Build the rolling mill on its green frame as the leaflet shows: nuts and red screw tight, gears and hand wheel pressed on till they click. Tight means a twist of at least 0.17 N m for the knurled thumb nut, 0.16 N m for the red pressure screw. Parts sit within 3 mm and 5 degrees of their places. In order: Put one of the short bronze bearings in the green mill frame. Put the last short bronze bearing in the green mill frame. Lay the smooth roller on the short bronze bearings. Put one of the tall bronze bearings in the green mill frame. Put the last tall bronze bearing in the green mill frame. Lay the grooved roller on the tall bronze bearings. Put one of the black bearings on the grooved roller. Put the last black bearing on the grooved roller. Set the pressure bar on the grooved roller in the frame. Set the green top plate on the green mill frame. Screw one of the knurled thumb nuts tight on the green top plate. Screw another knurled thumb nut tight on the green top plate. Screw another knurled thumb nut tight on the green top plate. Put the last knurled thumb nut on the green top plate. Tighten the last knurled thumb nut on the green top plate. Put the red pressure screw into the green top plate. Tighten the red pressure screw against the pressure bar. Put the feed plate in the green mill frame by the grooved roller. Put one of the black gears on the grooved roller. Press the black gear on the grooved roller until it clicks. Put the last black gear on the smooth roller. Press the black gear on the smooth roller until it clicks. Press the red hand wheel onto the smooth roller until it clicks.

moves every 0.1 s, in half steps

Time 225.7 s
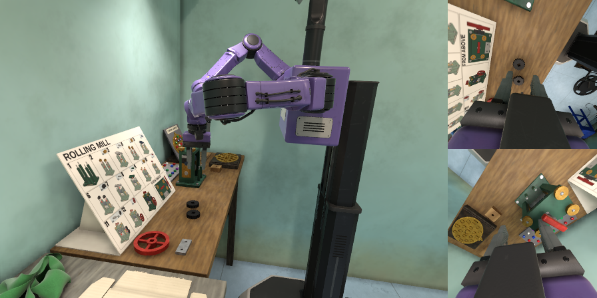C514 R475566540500600501430501428067e529458576 L476579476500600500600500498040e497509395

R538500422
R503500426
R473502438
R444502467
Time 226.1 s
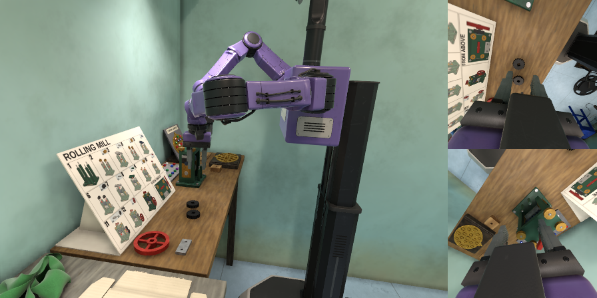C514 R476566530500600501430501428066e528458570 L476578476500600500600500498040e497509395

R427502495
R422500527
R428500552
R449500572
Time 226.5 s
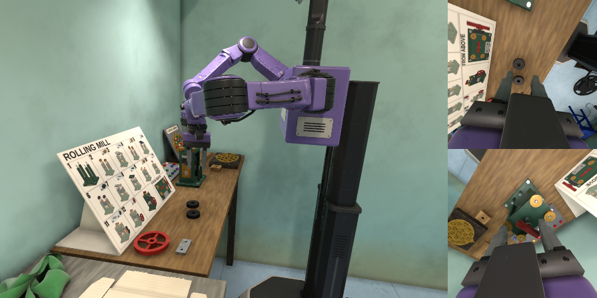C514 R465566533501600501431501428067e523463569 L476578475500600501600500498040e497509395

R476500581
R513502570
R540500553e530476533
R565500523
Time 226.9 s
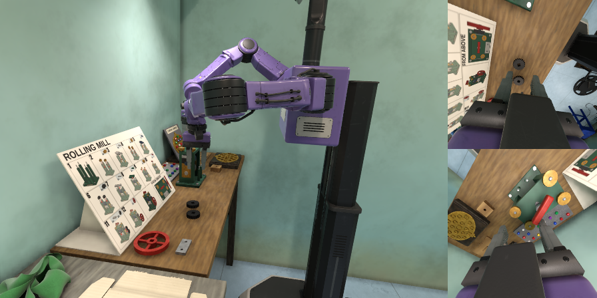C514 R465566543500600501431501428067e525463576 L476579476500600501600500498040e497509395

R579498494
R578500463
R566500439
R541500424
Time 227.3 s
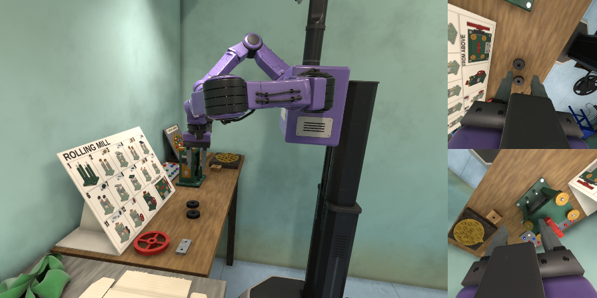C514 R477566538500600501430501428067e529458576 L476578476500600500600500498040e497509395

R512500422
R479502435
R451502457
R429502490
